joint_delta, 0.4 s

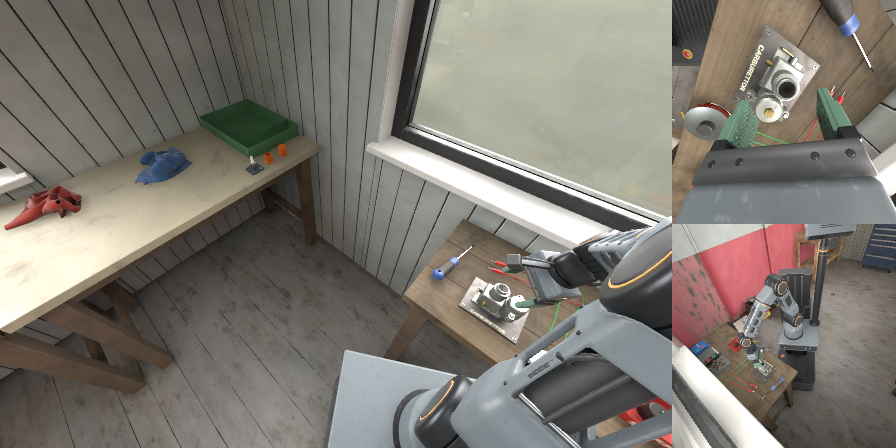R joints 38 13 120 21 52 25, 379 -186 927, 13 26 -96, 96 20 18, 74. Torso joints 451. Base. Head 12 49. Camera 16 183 1476, 64 14 -75, 21 -98 0

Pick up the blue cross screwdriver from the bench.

R397469513351446309496 B500500500
